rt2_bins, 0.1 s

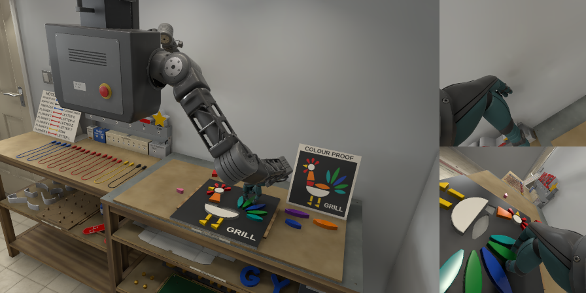R 309 -448 42, 5 0 -100, 24 97 2, 7, tips 15 32 124, 16 65 125, 6 44 63, -10 42 56. L 541 61 481, 0 0 -100, -100 0 0, 96, tips 15 12 123, 21 -106 124, 4 -106 125, -13 -107 122. Base. Camera -760 -721 737, 85 35 -38, 41 -91 7

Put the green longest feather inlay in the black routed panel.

0 128 128 128 129 132 128 255 128 128 128 128 128 128 128 128 128 128 128 128 128 128 128 128 128 128 0 128 128 128 128 128 128 128 128 128 128 128 128 128 128 128
